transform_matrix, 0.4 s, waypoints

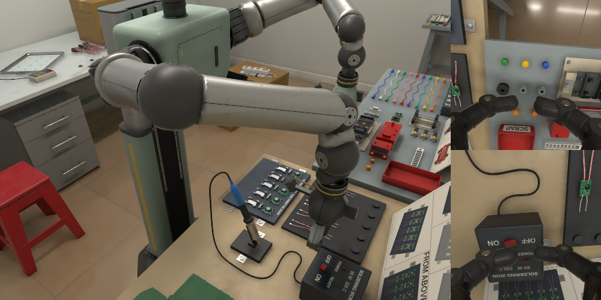R 581 -181 118, 0 1 -100, 1 100 1, 16, tips 0 -18 129, 23 102 130, 0 16 131, -23 103 129. L 463 286 136, 1 0 -100, 2 100 0, 15, tips 0 17 129, 23 -103 129, 0 -16 130, -23 -102 129. Base. Camera 698 -694 711, -48 67 -57, 83 56 -4
right matrix: -1.000 0.013 0.000 0.581 0.012 1.000 0.010 -0.181 0.001 0.010 -1.000 0.118; gripper: 0.016; thumb: 0.000 -0.018 0.129; index: 0.023 0.102 0.130; middle: 0.000 0.016 0.131; ring: -0.023 0.103 0.129
left matrix: -1.000 0.017 0.008 0.463 0.017 1.000 0.002 0.286 -0.008 0.002 -1.000 0.136; gripper: 0.015; thumb: 0.000 0.017 0.129; index: 0.023 -0.103 0.129; middle: 0.000 -0.016 0.130; ring: -0.023 -0.102 0.129
base: 0.000 0.000 0.000

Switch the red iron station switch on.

right matrix: -1.000 0.012 0.003 0.605 0.012 1.000 -0.002 -0.208 -0.003 -0.002 -1.000 0.118; ring: -0.023 0.103 0.128
left matrix: -1.000 0.017 0.008 0.463 0.017 1.000 0.001 0.285 -0.008 0.001 -1.000 0.136; gripper: 0.016; thumb: 0.000 0.018 0.128; ring: -0.023 -0.102 0.130
